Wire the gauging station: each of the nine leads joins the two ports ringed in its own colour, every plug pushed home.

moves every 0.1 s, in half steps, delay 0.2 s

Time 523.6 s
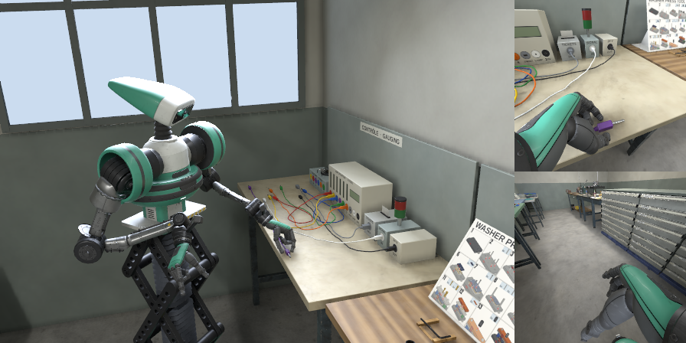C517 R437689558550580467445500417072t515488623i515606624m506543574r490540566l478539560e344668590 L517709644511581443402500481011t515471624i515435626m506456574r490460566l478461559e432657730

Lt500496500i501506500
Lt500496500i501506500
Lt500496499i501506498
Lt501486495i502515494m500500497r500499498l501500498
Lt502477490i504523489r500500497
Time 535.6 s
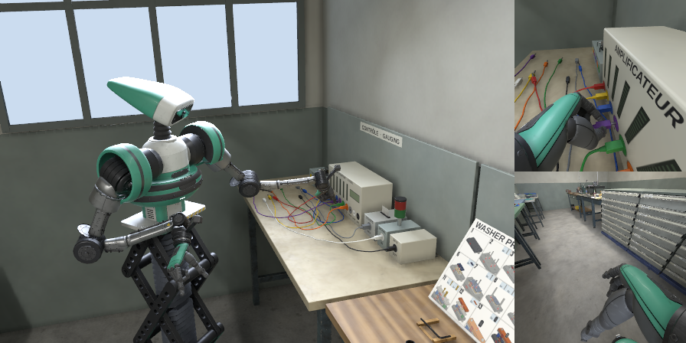C517 R437689558550580467445500417072t515488623i515606624m506543574r490540566l478539560e344667590 L584698745555582515533495406000t513460622i515438626m507454563r490457556l478458551e482658707

hold
L514502498497494497500t510464479
L517504496493490495500
L518500500495492497500
L517494504t510467480i513553464
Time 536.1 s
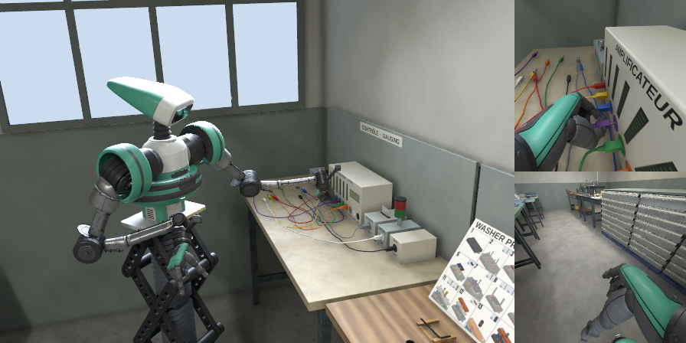C517 R437689558550580467445500417072t515488623i515606624m506543574r490540566l478539560e344667590 L585698745555582516536494407000t513459622i515437626m507455563r490457556l478458551e483657706

L517496504
L517500501
Lt509465477i512552468
hold
hold
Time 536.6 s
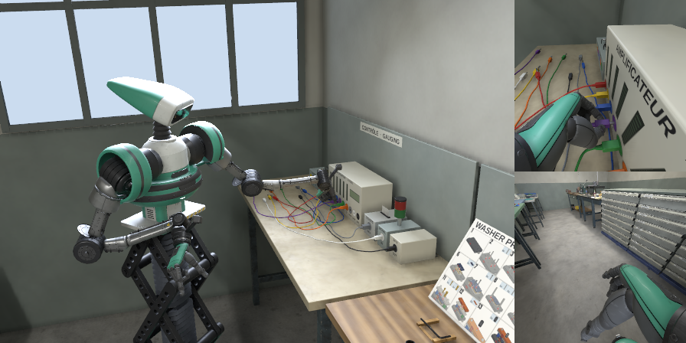C517 R437689558550580467445500417072t515488623i515606624m506543574r490540566l478539560e344667590 L585698745555582516539492408000t512456621i515435626m507455563r490457556l478458551e485656705

hold
L507500502t510469481i512552469
L501500502t510472483i511550472
L501500502t509473485i510548474
Lt508474486i510546476
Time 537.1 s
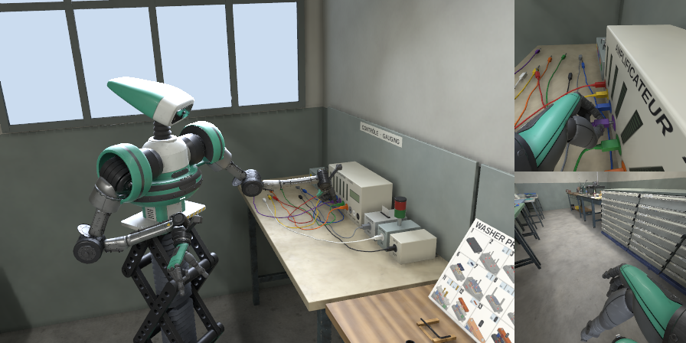C517 R437689558550580467445500417072t515488623i515606624m506543574r490540566l478539560e344667590 L586698745555582516538492408000t512456620i515434626m507455563r490457556l478458551e484656705

Lt507475486i509545477
Lt508475487i509544478
Lt506481491i506534486
Lt502493497i502512497
Lt500499500i500499500
Lt500500499i499498500
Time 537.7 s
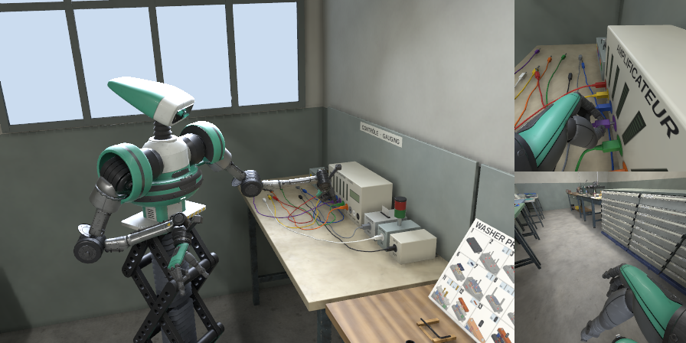C517 R437689558550580467445500417072t515488623i515606624m506543574r490540566l478539560e344667590 L585698745556582516538492408000t512458621i515436627m507455563r490457556l478458551e484657705

Lt500501500i499498500
Lt501502499i500498499
Lt501503500i500497499
hold
L497500500500502500500t501505501i500501500m500501503r500501502l500501501
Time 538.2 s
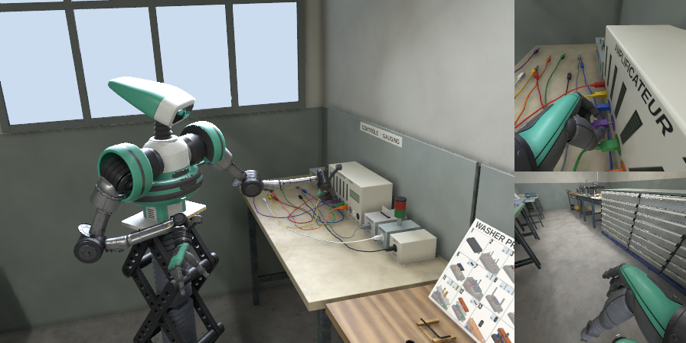C517 R437689558550580467445500417072t515488623i515606624m506543574r490540566l478539560e344667590 L586698745556582515538492408002t512460621i515432626m507455563r490457556l478458551e484657705

L484502500506510500500t501507502i500504500m500501506r500500504l500501504e474512519
L472502501511518501500t502507503i500505500r500501504l500501503
L464502502515524503500t502505502m500499504r500503504l501501505
L466502500513522502500t502503501m500499504r500502504
L477502498508514501500m500500502r500501505l501501504
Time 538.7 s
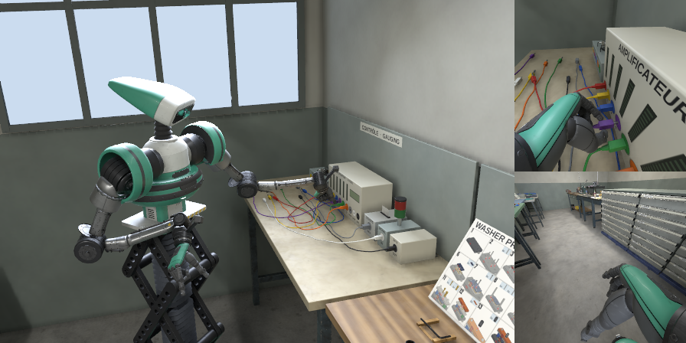C517 R437690558550580467445500417072t515488623i515606624m506543574r490540566l478539560e344667590 L582698745557581515530497405008t513468623i515434626m507456568r490458560l478460554e479659708

L492500499503506500500m499500502
Li500501499m499500502
Lm500500502l500500501
hold
Lm500501501
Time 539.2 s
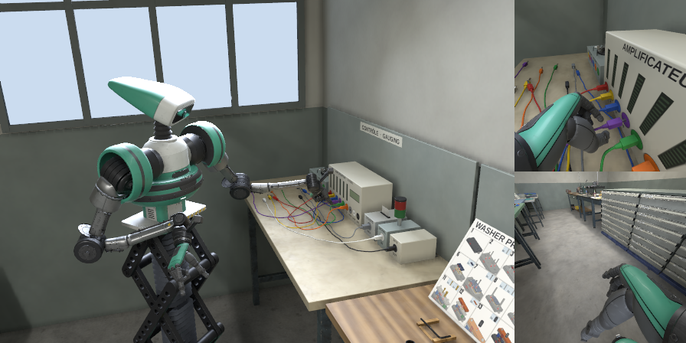C517 R437690558550580467445500417072t515488623i515606624m506543574r490540566l478539560e344667590 L579699745557581513521501402009t515470624i515436625m506455572r490460566l479461559e471662712

hold
L501500502m500501501
Lm500500501
Lm500500501
hold
hold
Lt500496500i500504500
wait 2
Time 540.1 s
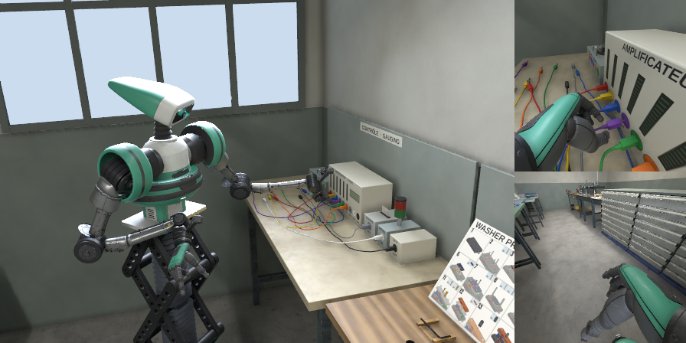C517 R437689558550580467445500417072t515488623i515606624m506543574r490540566l478539560e344667590 L579699745557581513521501402009t515470624i515436625m506456574r490460566l479461560e471662712

Lt500497500i501504500
Lt500497500
Li500504500
Lt500497500i500504500
Lt500497500i500504500
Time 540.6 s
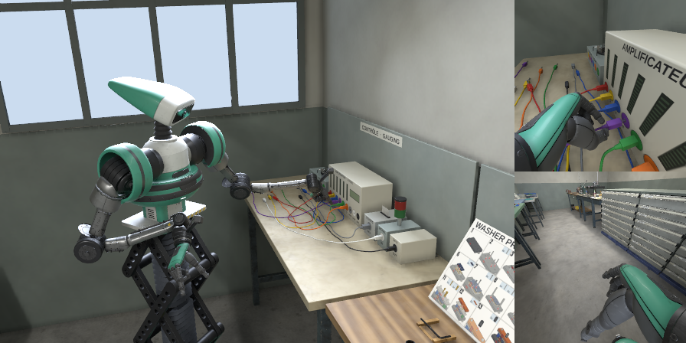C517 R437689558550580467445500417072t515488623i515606624m506543574r490540566l478539560e344667590 L579699745557581513521501402001t515465624i516442625m506456574r490460566l479461560e471662712

Lt500501500i501504500
Lt500494498i501506498
Lt502480492i503518491m500500497r500500498l500500498
Lt504468485i506530483r500500497l501500497
L503500500500498500500t505466484i507531482m500500497r500500497
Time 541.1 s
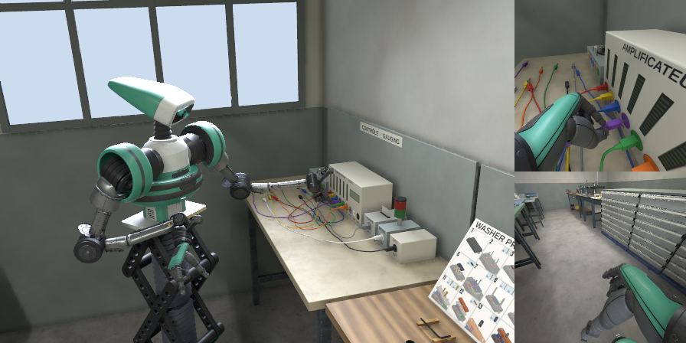C517 R437689558550580467445500417072t515488623i515606624m506543574r490540566l478539560e344667590 L579699745557581513521501402000t515464624i516446625m506456574r490460566l479461560e471662712

L511500501497494500500m500500497r500500497l501499497
L520500501494492500500t504470485i506528484m500500497r500500497
L525504502493490498500t503476489i504521489m500500497r500500497l500500498
L527508503493492498500m500500497r500500497l500500498
L527508503i505522488m500500497r500499498l500500498
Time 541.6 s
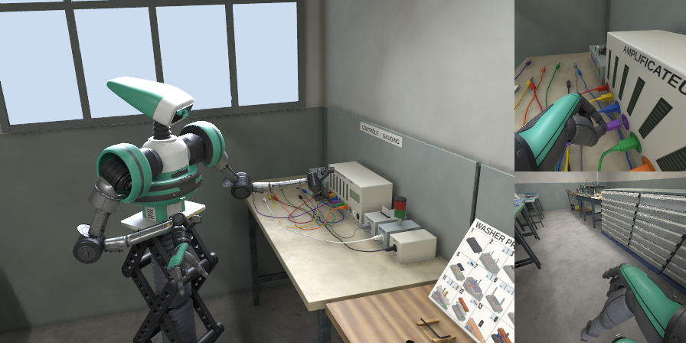C517 R436689557550580467445500417072t515488623i515606624m506543574r490540566l478539560e344667590 L579698745556581514526499403000t515457622i517450624m506456569r490460561l479460555e475661710

Lt504477489i505524487m500500497l500499498
Lt504476488i505525486m500499498r500499499
Lt504478489i505523488m500499498r499499499l500499499
L525510502499500496500t503483492i504519491m500500499r499499499
L529510496496498495500t502488495i502513494m500500501
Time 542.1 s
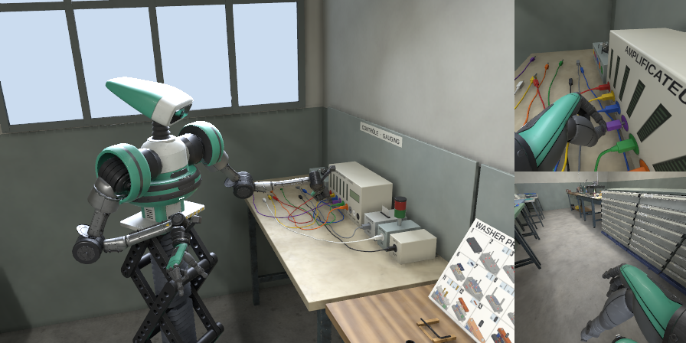C517 R436689557550580467445500417072t515488623i515606624m506543574r490540566l478539560e344667590 L579697745556582514529497404000t514457623i517449624m506455565r490459558l479459552e476660710

L529508496496496498500t502494498i502508497m500501502r500500501l500500501
L527506503t502496499i501506498m500501503r500500502l501501502
L525506507t502495499i501507498m500501503r500500503l501501503
L520506501500502497500t502496499i501506498
L519508497t502496499i501505499m500500502r500500502
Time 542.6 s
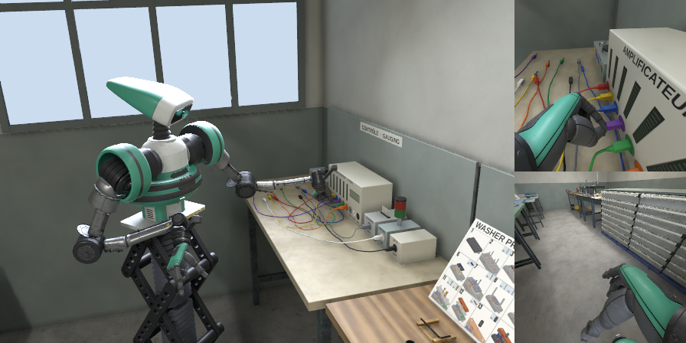C517 R437689558550580467445500417072t515488623i515606624m506543574r490540566l478539560e344667590 L581697745556582514532495405000t514459623i517448625m506456567r490459560l479460554e478659709

Lm500500502l500500501
Lr500501501
Lt501494498i501507497
Lt502493498i502508497
L521508500499502498500t502492497i502509496
L525508502497500497500t501495499i501506498
L527508501497500497500
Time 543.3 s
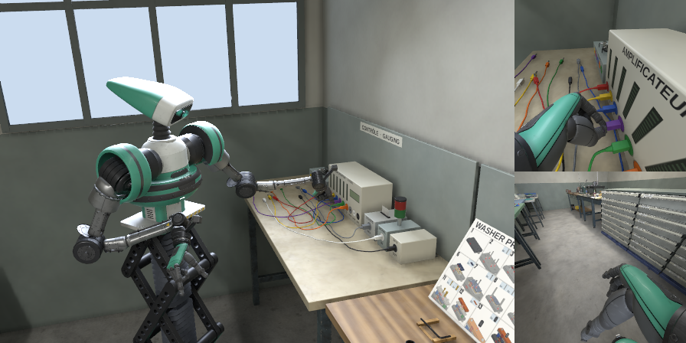C517 R436689558550580467445500417072t515488623i515606624m506543574r490540566l478539560e344667590 L581697745556581515532495405000t514459623i517448625m506457570r490459562l478460556e478659708

L527508501
hold
L525510502r500500501l501501501
hold
L523508502t502497499i501505499m500500501
L518508503t501504500i500497500m500500502r500500501l500500501
L514506504t501511500i499489500m500500504r500500502l500500502
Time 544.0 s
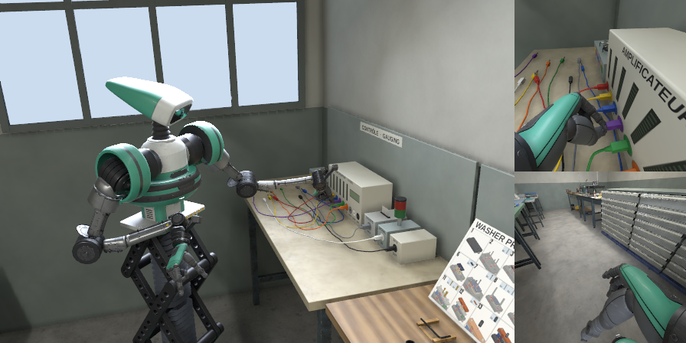C517 R436689557550580467445500417072t515488623i515606624m506543574r490540566l478539560e344667590 L582697745556582515533494406000t514459624i516447625m506457570r490460563l479461557e479659708

L508504503t501513500i499486500r500500502
L504502505t500510501i498486501r500500502l500500502
L498500504i499487501
L486492502i499496500
L475480495i500501500
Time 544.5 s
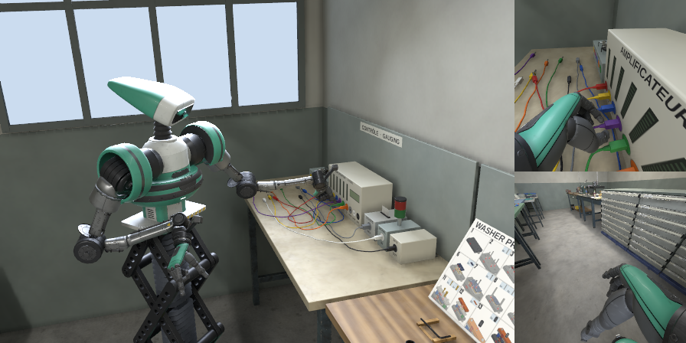C517 R437690558550580467445500417072t515488623i515606624m506543574r490540566l478539560e344667590 L583697745557581514532494405011t515472624i515434625m506457574r490460565l478461559e478659709

L464466492
L453452488e459514520
L439448479500504500500
L429454464501510502500i500501500
L425466446501516502500
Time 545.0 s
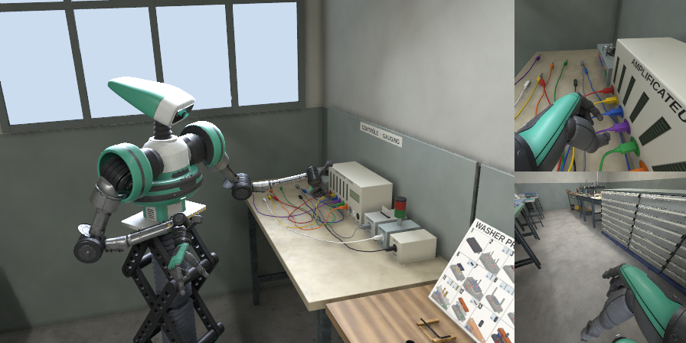C517 R437690558550580467445500417072t515488623i515606624m506543574r490540566l478539560e344668590 L574689744557581514531494405013t515473625i515433625m506457574r490460566l478461560e468663712

L424482431503520500500e419522507
L429496421502522499500e419518504
L431504417500524500500e421514500
L432506416501524502500e426510497
L434506414503522500500e429506498
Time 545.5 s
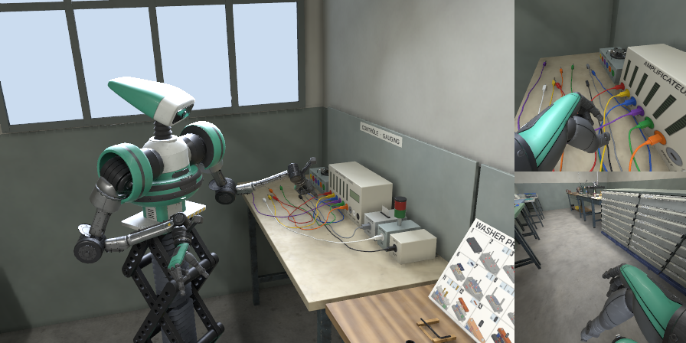C517 R437689558550580467445500417072t515488623i515606624m506543574r490540566l478539560e344668590 L555684727559580505516495401013t515473625i515433625m506457574r490460566l478461560e448668713

L434508414502522499500e432500498
L435508416500522500500e433496499
L435506416501522502500e439492503
L437506415501524502500e443490504
L435506416503524500500e446488505
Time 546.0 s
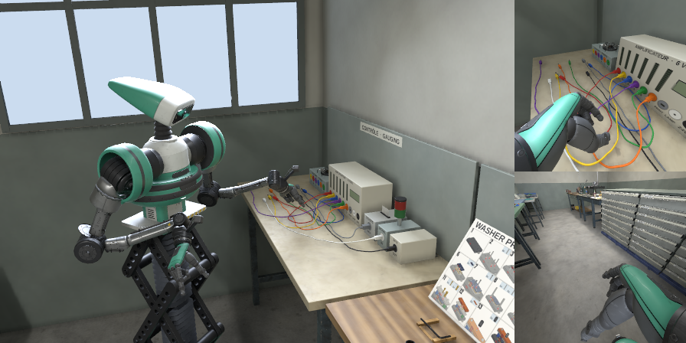C517 R437689558550580467445500417072t515488623i515606624m506543574r490540566l478539560e344667590 L538685705559580495497496400013t515473625i515433625m506457574r490460566l478461560e431668713

L435506416502522499500e451486505
L435506416500522500500e458484507
L438506416500522500500e464484507
L443508422503520500500e474488504
L464506449501514502500e486494502
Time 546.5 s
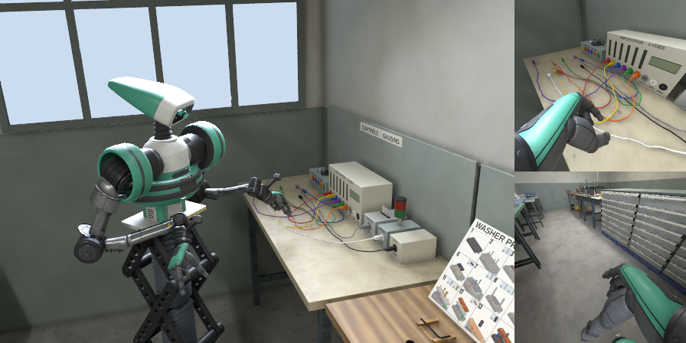C517 R437689558550580467445500417072t515488623i515606624m506543574r490540566l478539560e344667590 L520686683557581484477498403013t515473625i515433625m506457574r490460566l478461560e419665715

L487504479e496498501
Le498500501
hold
hold
hold
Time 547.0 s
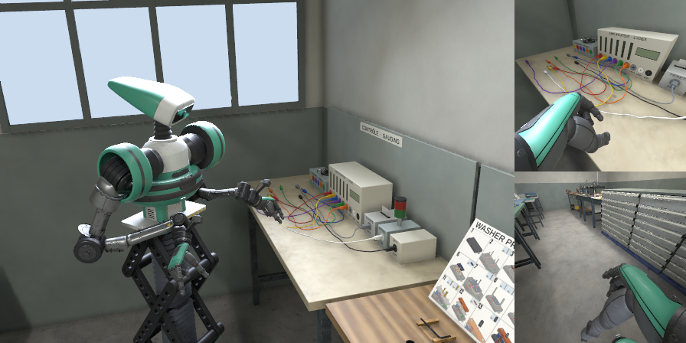C517 R437689558550580467445500417072t515488623i515606624m506543574r490540566l478539560e344667590 L514687674556581480469498405013t515473625i515434625m506457574r490460566l478461560e417664715

R500488500e500502516
R500474500e504502520
R500466500e508504509
R500466500e511506488
R500478500e510506484
